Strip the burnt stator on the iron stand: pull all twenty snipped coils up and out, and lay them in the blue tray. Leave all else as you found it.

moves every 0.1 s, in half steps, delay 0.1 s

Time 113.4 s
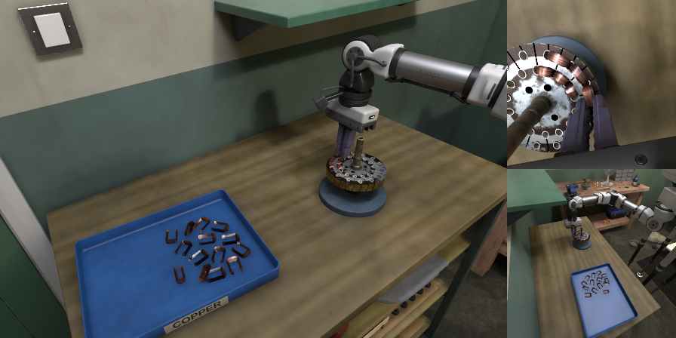C535 R548609417492600495447500585007e615558353

R498432498509500495500
R486428488511500495500
R464444468511500495500
R443468447507500495500
R429488430504500498500
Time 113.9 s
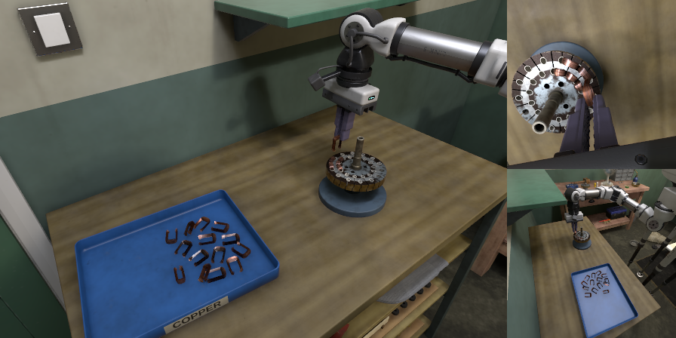C535 R544595413496600503447495585007e614549352

R422504423
R420510423
R420514423
R420516421
R420518421500500500500
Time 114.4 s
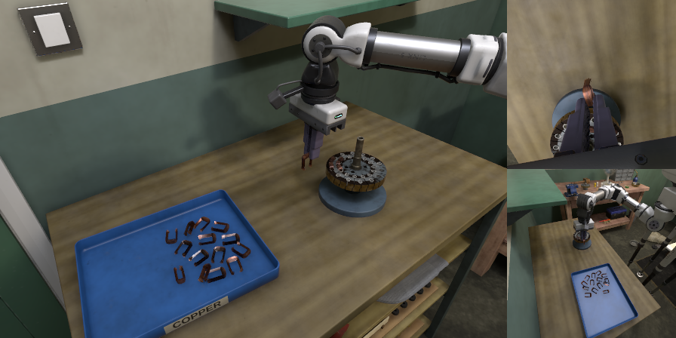C535 R521596391497600505447494585007e607545355

R420520423504500501500e456500522
R420520427509500505500
R420520427511500509500
R418520428513500510500
R418520428515500510500
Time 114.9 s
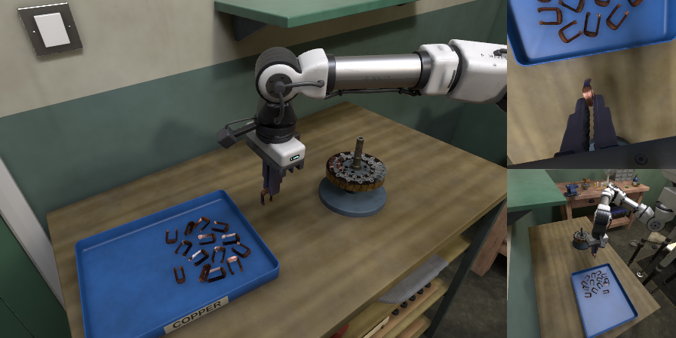C535 R502601372494599510447488584007e596544360

R418520428515500508500
R418518426513500508500
R418518426513500510500
R418520428513500510500e402496506
R423528431515500510500e398502503
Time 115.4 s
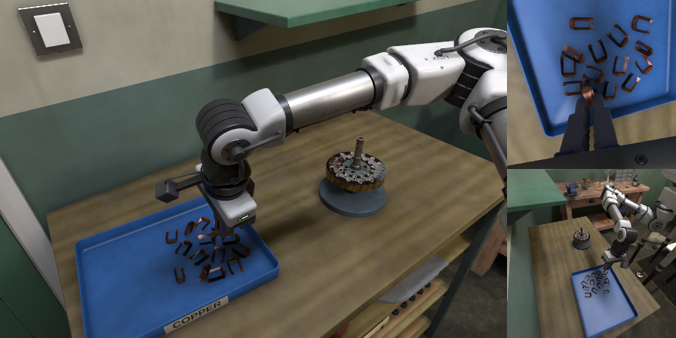C535 R477607349484596525449470581007e569540364

R430544438515500510500
R450554456513500508500
R473558479509500507500
R491546493
R498528498502500502500
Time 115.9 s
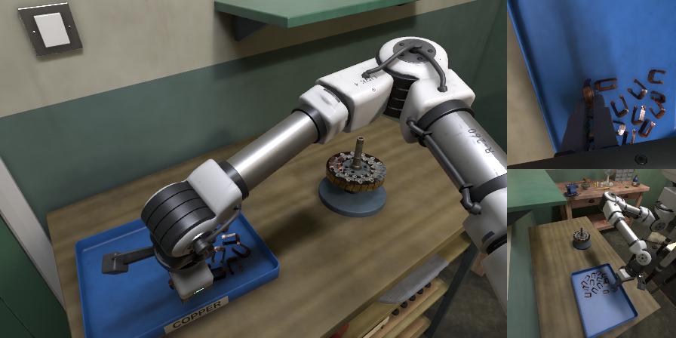C535 R463620337477591535452458577007e551545364

R500512500
hold
hold
R500500502500500500510
hold
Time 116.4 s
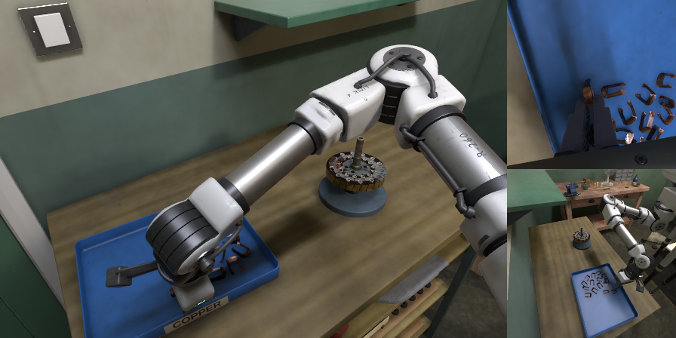C535 R463622337477590536452457577007e550545364

hold
hold
R502496500
R514476498
R528458500
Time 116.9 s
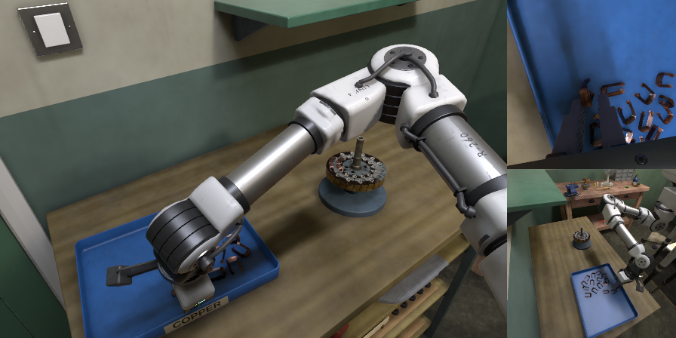C535 R464621337477590536452457577017e551545364

R550454526496498499500
R569464552493496495500
R579474569491494493500
R580482575487492492500
R580486577487492492500
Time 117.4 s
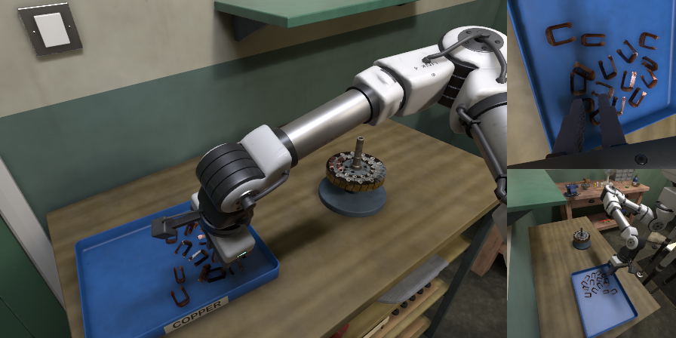C535 R480611349479593530448463577017e572540363

R578488577487492492500
R580488577487492490500
R580486577487492490500
R580486575489490489500
R580486575489490489500
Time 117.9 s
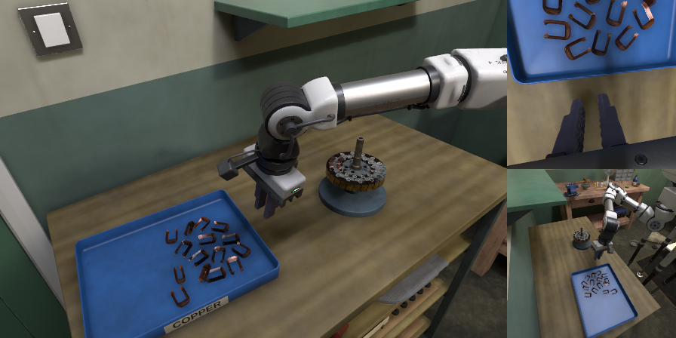C535 R504607372486598516438479576017e603544357

R578484577489492489500
R580484577489492489500
R580486577489492489500
R580486577491492489500
R578486577493492491500
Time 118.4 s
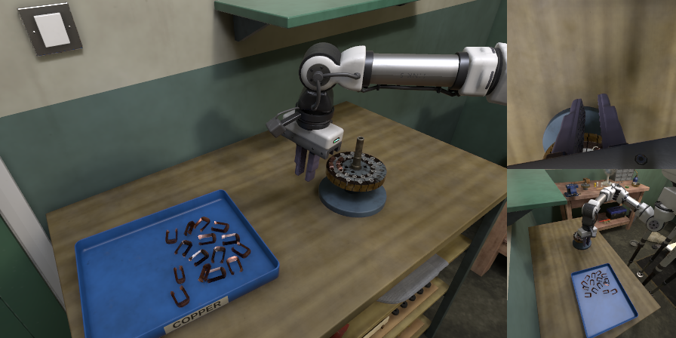C535 R524603391494600505432492573017e611546353

R578486577493494493500
R578486575
R575492569
R558514543
R536534518500500498500
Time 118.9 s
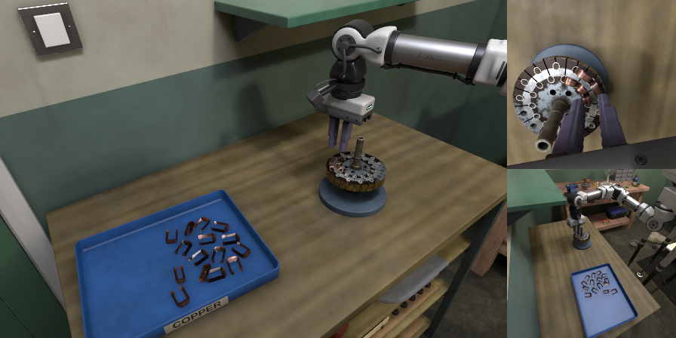C535 R545601411498600501429498571017e614547351

R517538504498500498500
R504532500
R500524500
R500514500
hold
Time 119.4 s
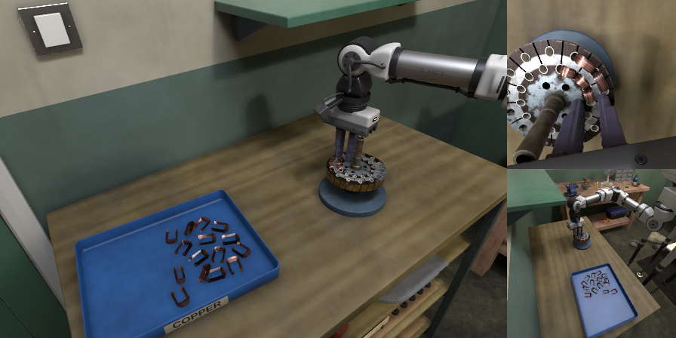C535 R548609412499600500429499571017e616551351

hold
R500500500
hold
R500500500500500498483
hold
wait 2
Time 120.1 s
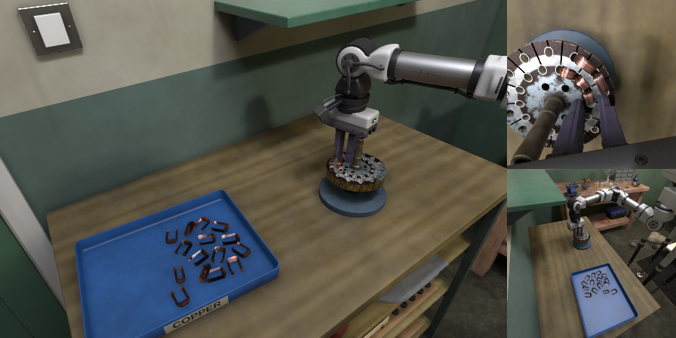C535 R548609412500600500429500571017e616552351

hold
hold
R500500500498500502500
R500500500491500509500
R500496500484500516500
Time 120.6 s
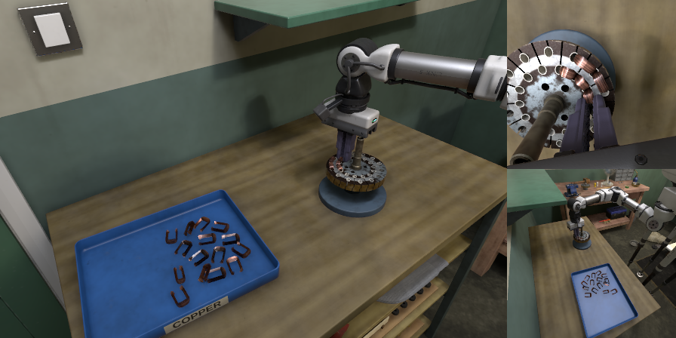C535 R548609412499600499429500571006e616552351

R500494500
R498478498500500500500
R500448498505500495500
R495428495507500493500
R473438479509500491500
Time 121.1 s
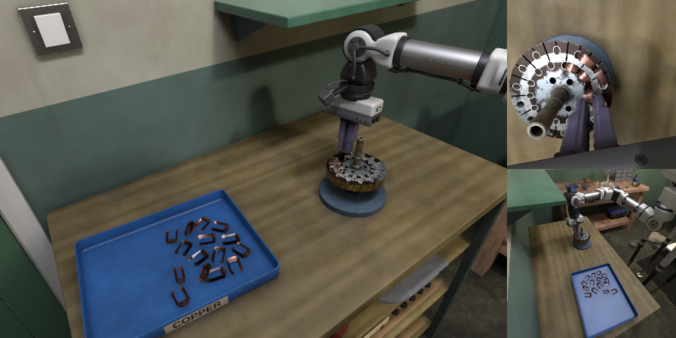C535 R548599412496600497429500571006e616548351

R449460462507500491500
R429486446503500496500
R418506440
R412516440
R407520447
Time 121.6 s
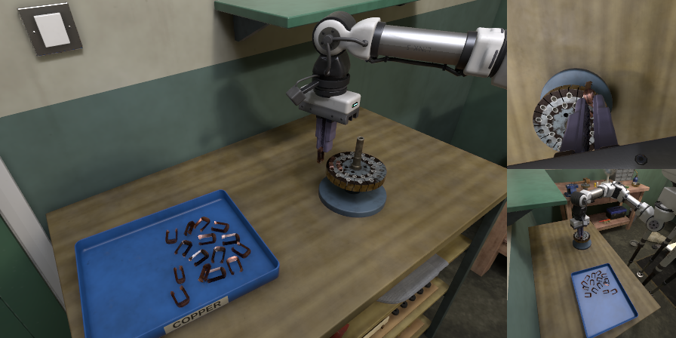C535 R531595399500600500429500571006e610543352

R400524458505500505500
R397528468509500509500
R395530479514500514500
R392530487519500520500
R390532492521500522500
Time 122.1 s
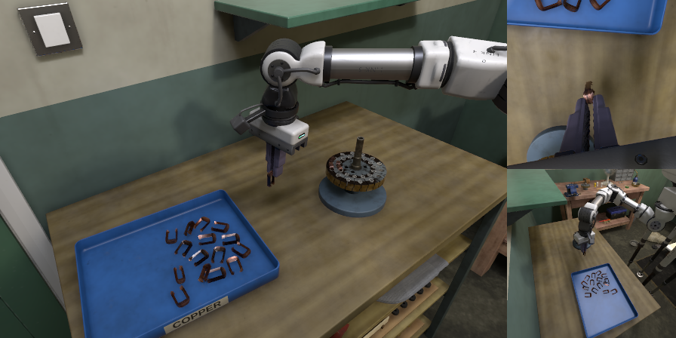C535 R500603390490599510430486570006e594545361

R392534493521500522500
R404546494521500522500
R421558496521500520500
R452560500518500516500
R478556503514500512500
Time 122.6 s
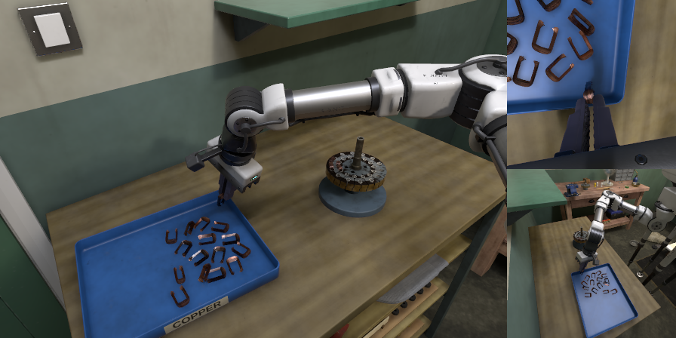C535 R478615387474593526434463566006e584550365

R496538502
R500518502
R502506502
hold
hold
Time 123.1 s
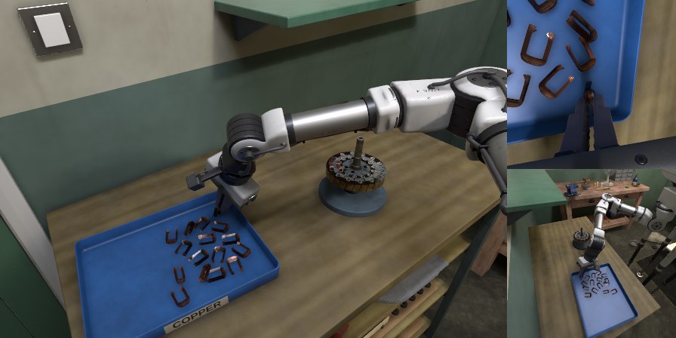C535 R477622388470591530436458564006e584555366

R500500500
R500500500500500502510
hold
hold
hold
hold
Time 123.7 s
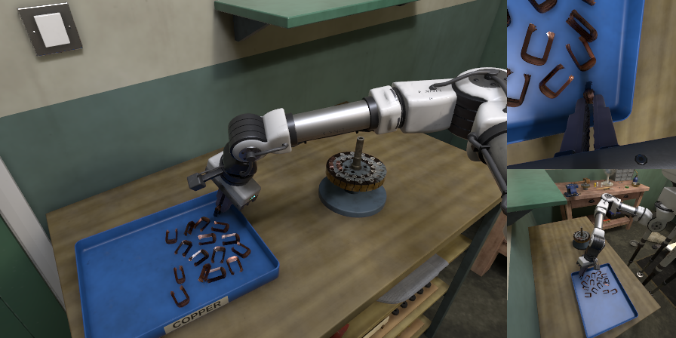C535 R477622388469590530436457564016e584555365

hold
R502496500
R512480497
R527460493500500498500
R554452495497498494500
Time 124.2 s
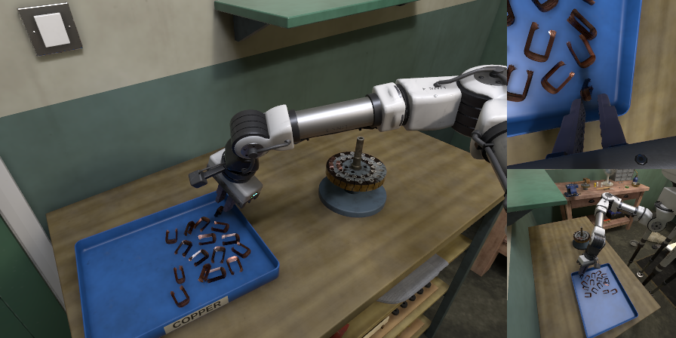C535 R478619387469590530436457564016e586554365

R577452500493494493500
R594460508486488488500
R600468514484486482500e559492474
R603472515483486480500e551494475
R603474517483484480500e545488474
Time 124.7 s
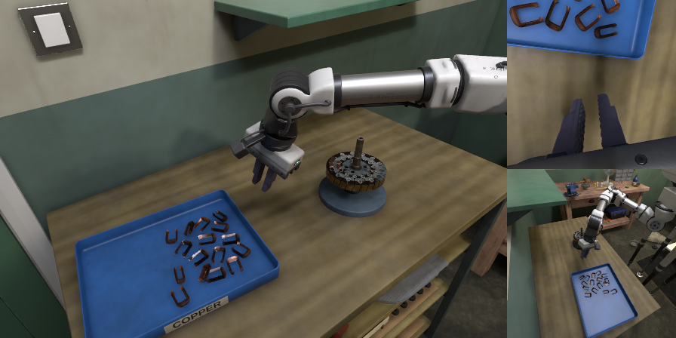C535 R504607389480596517425473561016e604548357

R604474525485484478500
R601478534485486478500
R592482545488490481500
R586486558492492487500
R579492567
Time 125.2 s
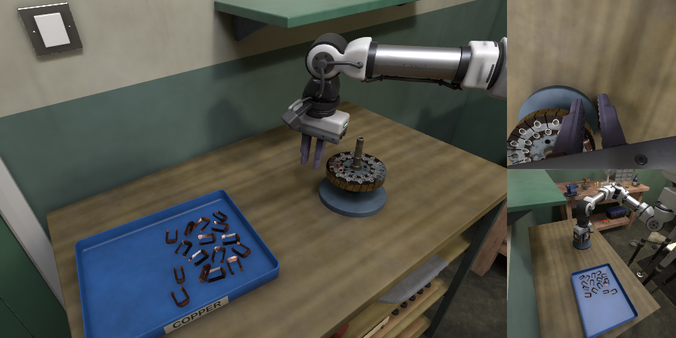C535 R531601400495600504416494554016e612545352

R569500568498498496500
R551516554498500496500
R533530536496500497500
R516532516496500497500
R504530503496500497500
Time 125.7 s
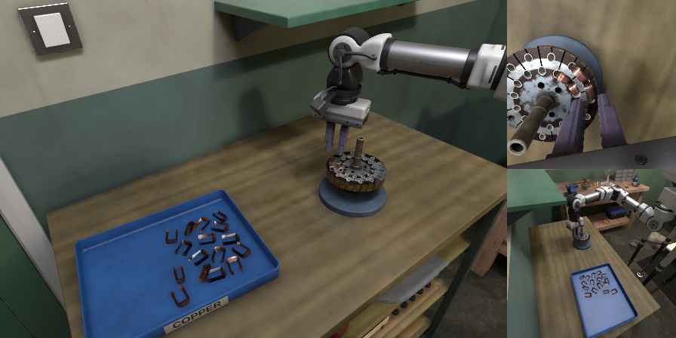C535 R543606413498600500415498553016e613549353

R500522500
R500514500
R500506500
hold
hold
R500500500500500500483
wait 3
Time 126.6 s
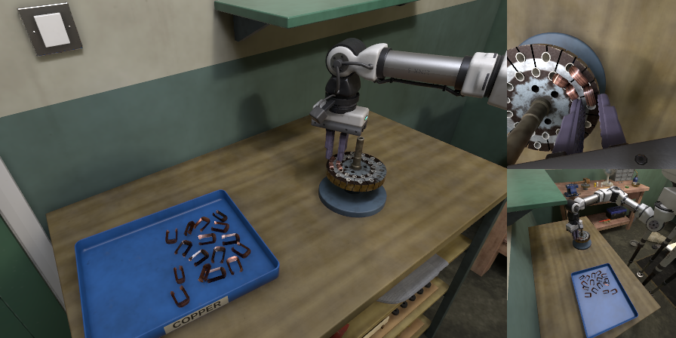C535 R543609413499600499415500553016e612550353

hold
hold
R500500500494500503500
R500498500485500510500
R500494500483500510500
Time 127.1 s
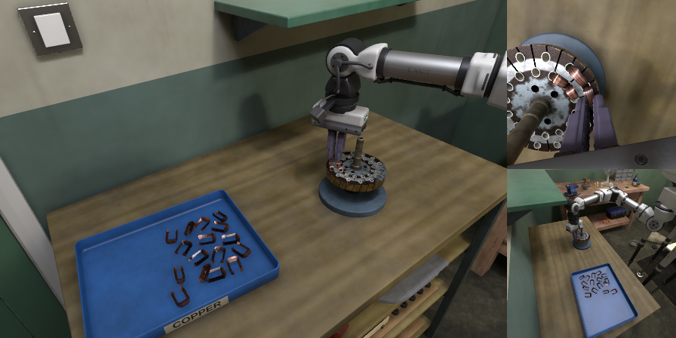C535 R543609413498600496415500553007e612552354

R500488498494500503500
R500464498506500499500
R498434500514500498500
R489428489516500498500
R470444469514500496500
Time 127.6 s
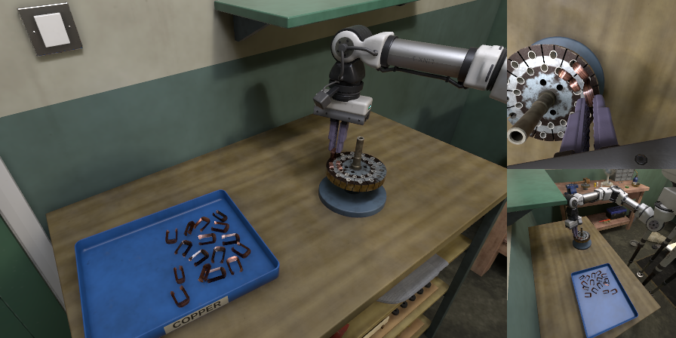C535 R543599413496600498415497553007e612546352

R451470450508500497500
R435492436504500500500
R427506433
R421512435
R416516444
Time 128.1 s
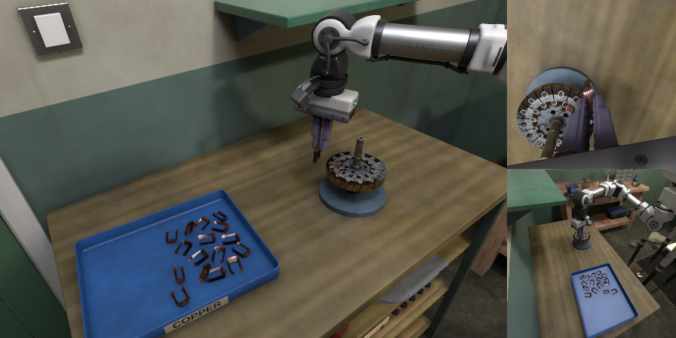C535 R527594397497600504415495553007e608541353

R411518451
R410518455
R408520459502500504500
R404520462505500509500
R404520462508500513500
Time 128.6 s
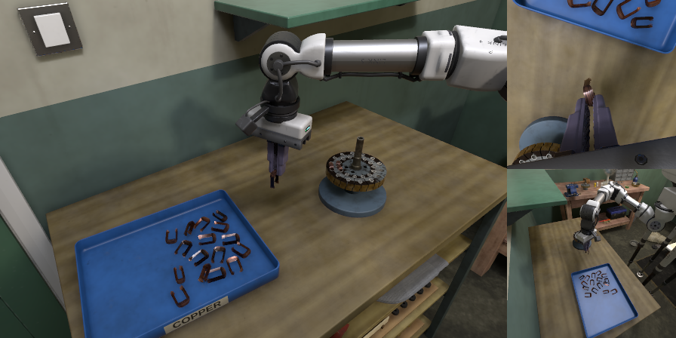C535 R505599385496600505415494553007e595540359

R404518462508500515500
R404518462508500515500
R404520462508500515500
R405520464510500517500
R405518464510500517500
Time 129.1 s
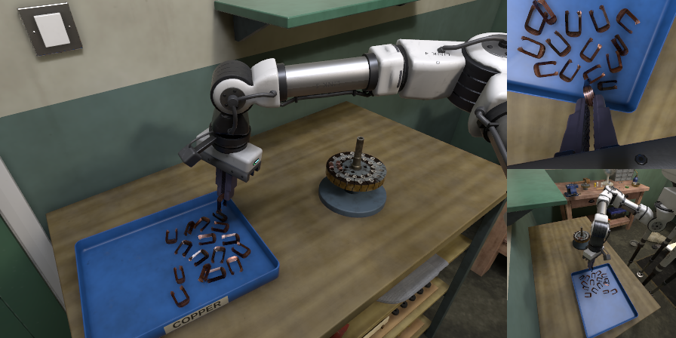C535 R476605373481597512418478552007e576543364

R404518462508500515500
R411530465508500515500
R424546471510500515500
R447556480508500513500
R473554491505500511500
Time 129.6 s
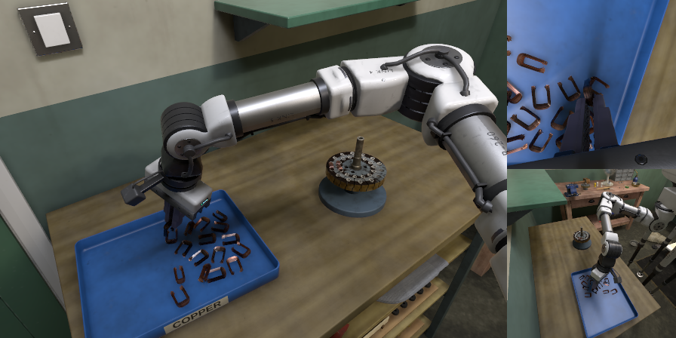C535 R454612365469593520421463550007e561547365

R492542499503500508500
R500526502502500504500
R502512502
R502504500
hold
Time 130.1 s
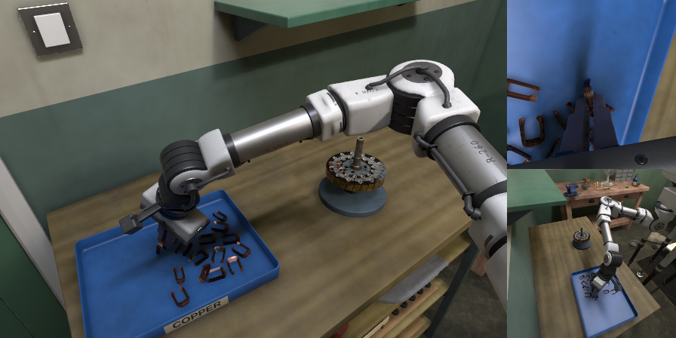C535 R450622363464590522424457548007e559552367

hold
R500500500500500500510
hold
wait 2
R502496502
R514478500
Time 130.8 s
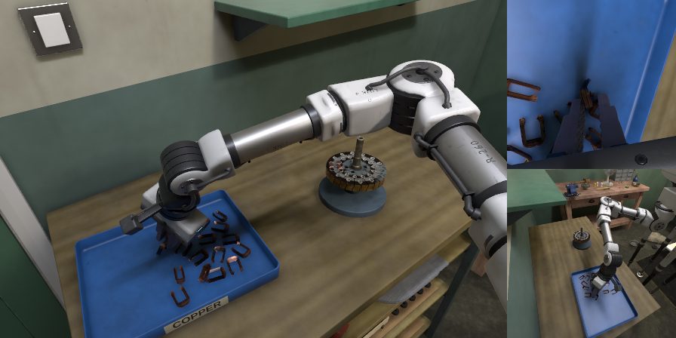C535 R450622363464590522424457548017e560552367

R532458500
R562454510498498496500
R584460526495494493500
R597472536493492489500
R602480542490492485500
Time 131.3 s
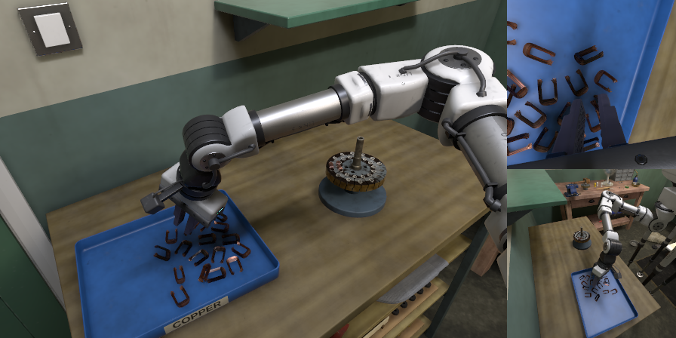C535 R466612367466592520421461547017e577546365

R602482544490490483500
R602484546490490481500
R602484546490490481500
R602484546492490483500
R602482546492490483500
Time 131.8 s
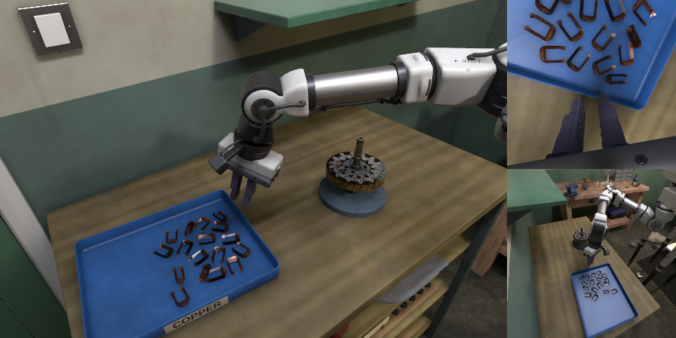C535 R494607380480598509412478542017e597544359

R602482546492490483500
R603484548492490481500
R603484550494490481500
R599486552494492485500
R596488557497496490500
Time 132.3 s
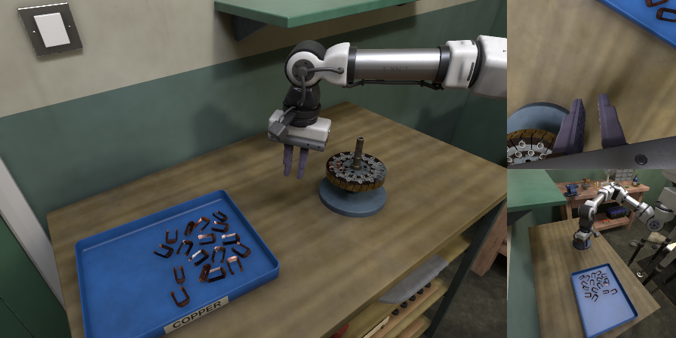C535 R522603393496600501406496535017e608543354

R590492561499498494500
R584498560
R565514548500500500500
R542530533
R522534517
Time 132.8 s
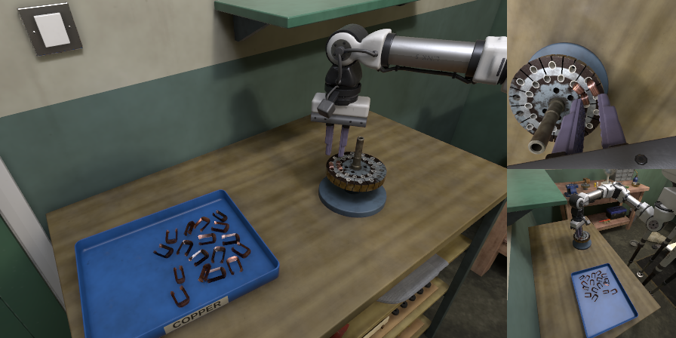C535 R543603408499600499406499533017e615546351

R507528505
R500522500
R498514498
R498506498
hold
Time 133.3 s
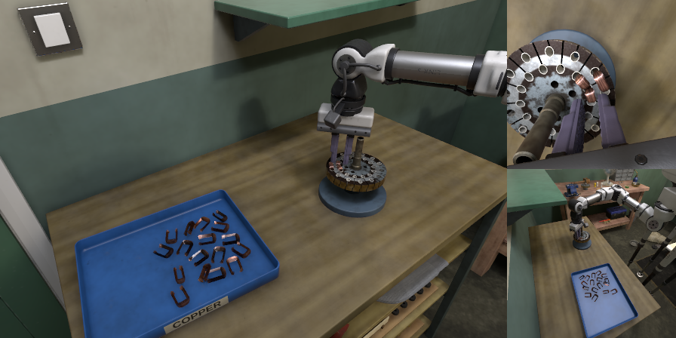C535 R545609409499600500406500533017e615549351

R500500500
hold
R500500500500500500483
hold
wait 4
R500500500498500500500
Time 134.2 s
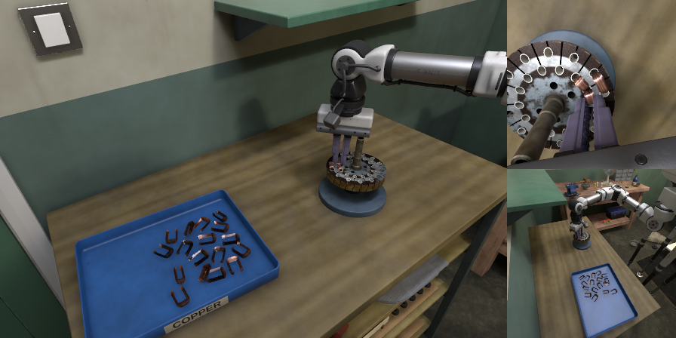C535 R545609409499600500406500533006e615549351

R500500500488500503500
R500496500479500509500
R500492500485500506500
R500480498500500500500
R500448498508500497500
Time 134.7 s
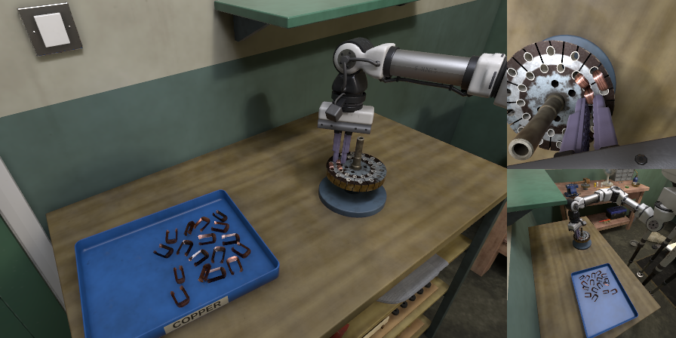C535 R545608409496600491406500533006e614549352

R496428497510500497500
R476436483509500495500
R453458466509500495500e485458494
R433484450e478470503
R420502441
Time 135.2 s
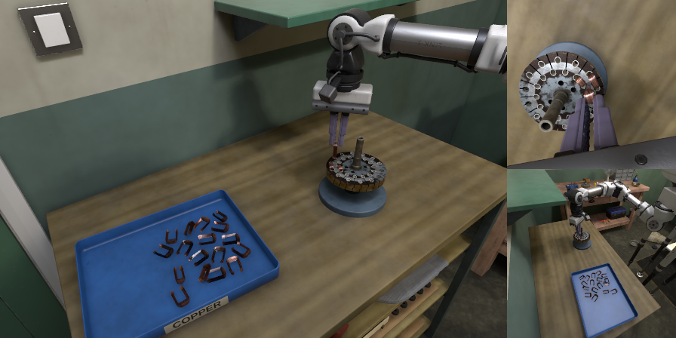C535 R540594405500600499406500533006e612540350

R414512442
R414516444
R414516444
R413518446e448526533
R411518447500500504500e450534532
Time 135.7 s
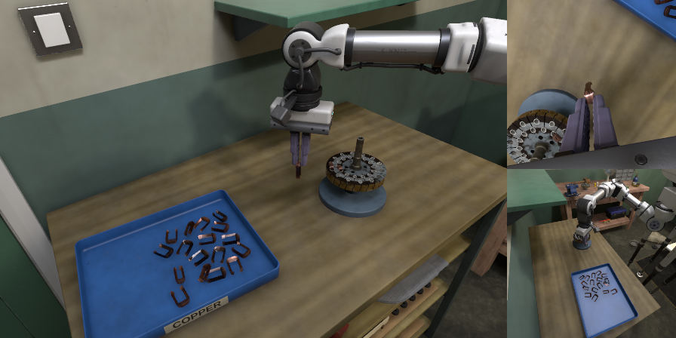C535 R515597388500600500406500533006e598540357

R409520449503500510500
R409518449506500513500
R407518449506500515500
R407518449506500517500
R407518449506500519500
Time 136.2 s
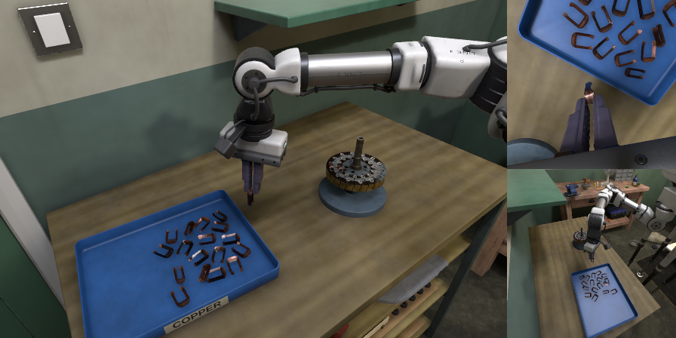C535 R489602373490599503406489533006e584544363

R407518449506500519500
R407518451506500519500
R407518451506500519500
R409522451506500519500
R420536456506500519500
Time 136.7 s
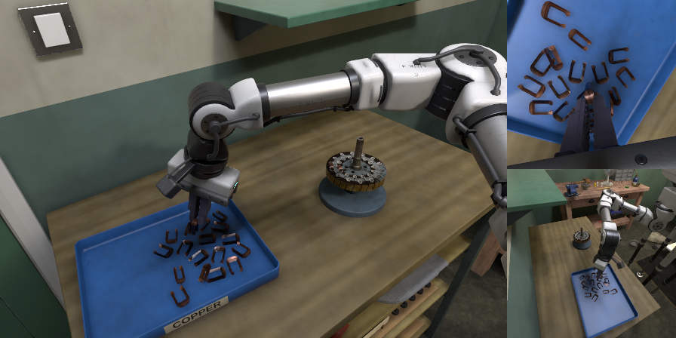C535 R464607359472596509410471532006e568547366

R435552466506500517500
R461556481506500513500
R483552494503500512500
R496534500
R500518500
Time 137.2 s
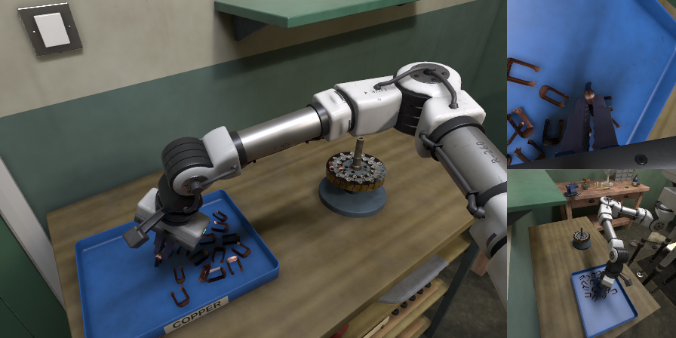C535 R452621353460591513414458530006e562554367

R502508500
R502502500502500500500
R500500502
hold
R500500500500500500510
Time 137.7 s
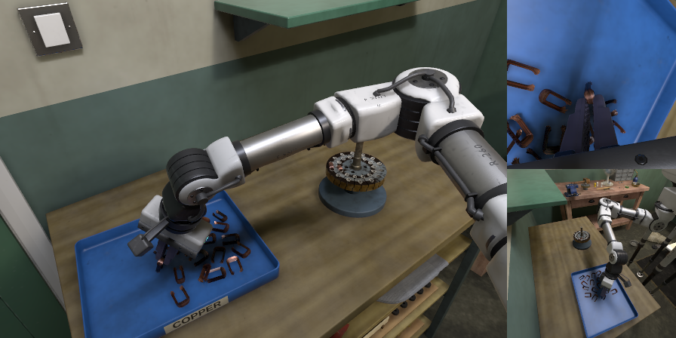C535 R452622353460590514415457530006e562555367

hold
hold
hold
hold
hold
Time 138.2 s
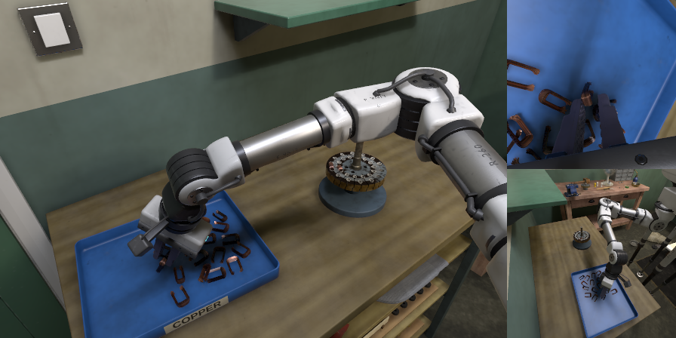C535 R452622353460590514415457530016e562555367

R502496500
R514478502
R533460506
R559456519498498496500
R579462534497496490500
R591472547494492487500
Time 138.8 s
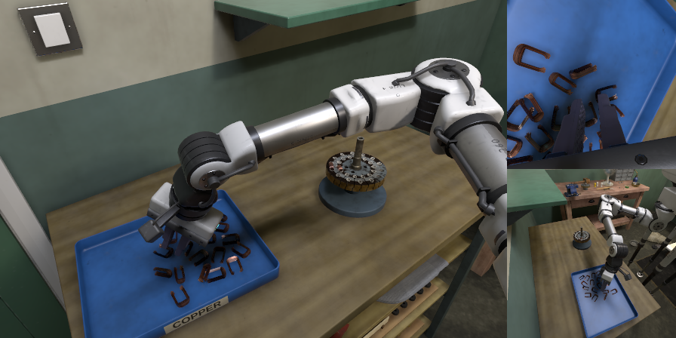C535 R459615354460591513414458530016e570551366

R595480553494490485500
R596484557494490483500
R596484557494490481500
R596484557496490480500
R596484557496490480500
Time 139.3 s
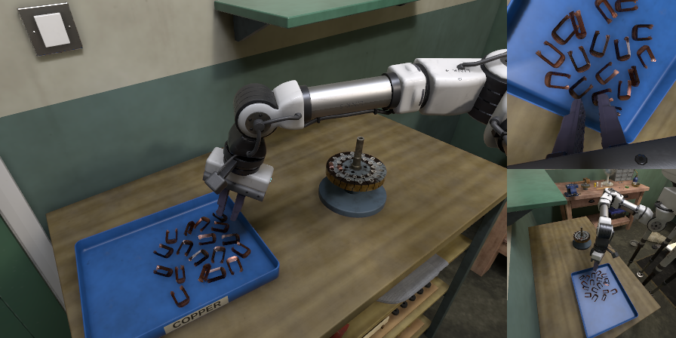C535 R487609371475597505406475523016e594547361

R594484557496490480500
R594486557496490480500
R596484557498490480500
R596484559498492482500
R594484559498494484500
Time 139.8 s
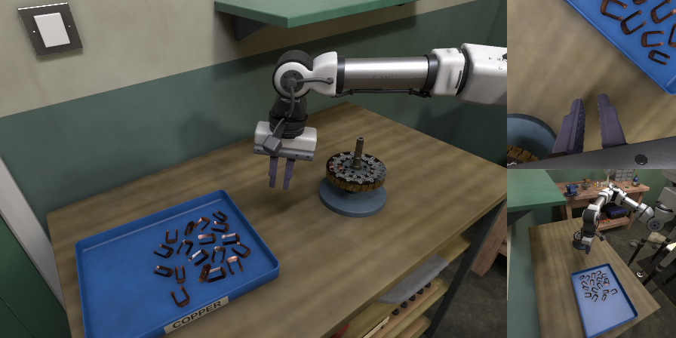C535 R513604387493600501401493514016e605545356

R591486563499494488500
R585490566
R577496565
R559512551
R539526535
